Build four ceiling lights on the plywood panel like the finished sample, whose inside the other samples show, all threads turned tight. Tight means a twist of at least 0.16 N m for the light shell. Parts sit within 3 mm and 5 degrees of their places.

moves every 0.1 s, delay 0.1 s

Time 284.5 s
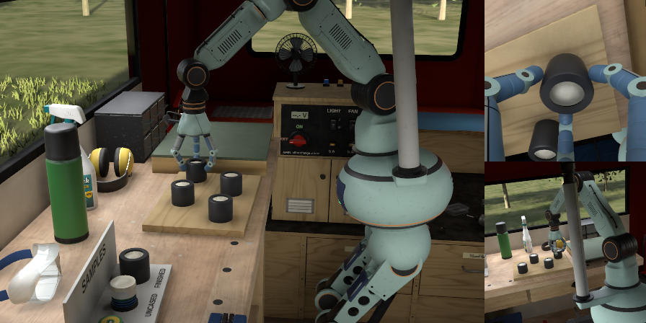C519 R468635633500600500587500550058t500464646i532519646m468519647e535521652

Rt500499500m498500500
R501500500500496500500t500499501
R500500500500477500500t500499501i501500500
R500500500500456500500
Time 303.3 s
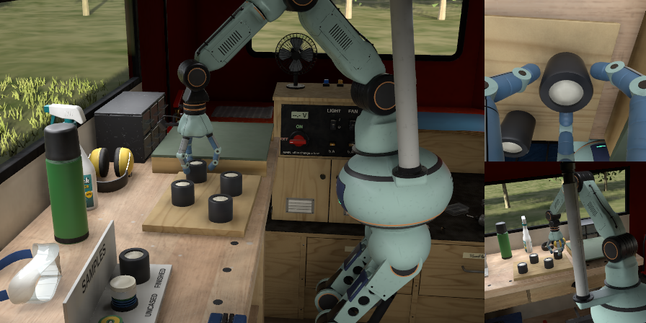C519 R469635633500600500559500581064t500461646i535519647m466520646e536521652

R503467501
R510461503
R519460506t500498500
R527464508
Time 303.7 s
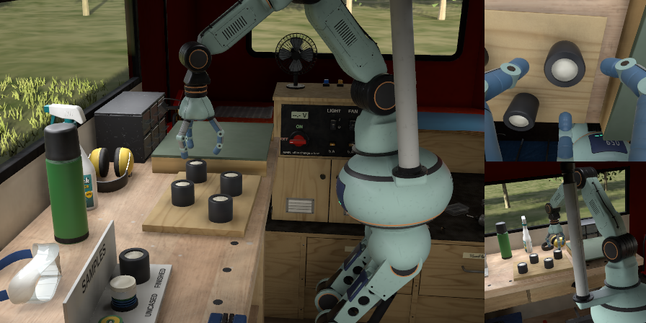C519 R470622633500600500559501581088t500447646i545526647m456526647e542515654

R531468509
R532473510
R530479509
R522486507
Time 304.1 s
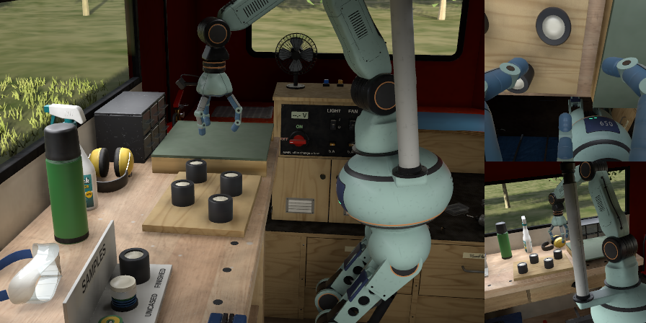C519 R483608637499600499559501581090t500447647i546526647m455526646e558506659

R514492504
R506497502
hold
hold
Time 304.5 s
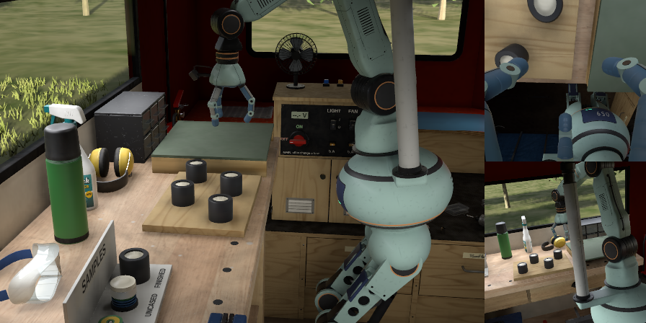C519 R490603639500600500559501581090t500447647i546526647m455526646e565503661

hold
hold
hold
hold
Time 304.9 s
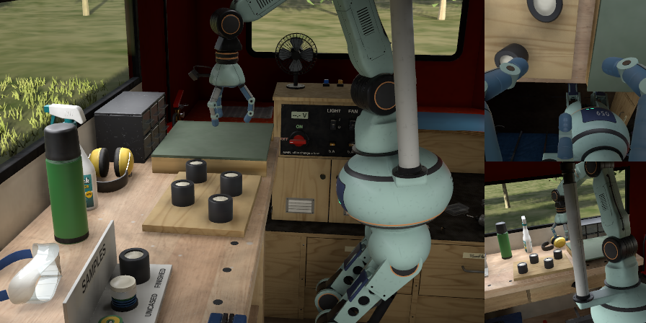C519 R490603639500600500559500581090t500447647i546526647m455526646e565503661

hold
hold
hold
hold
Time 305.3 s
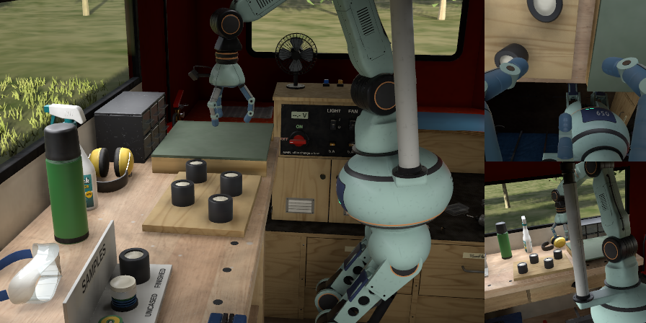C519 R490603639500600500559500581090t500447647i546526647m455526646e565503661

done
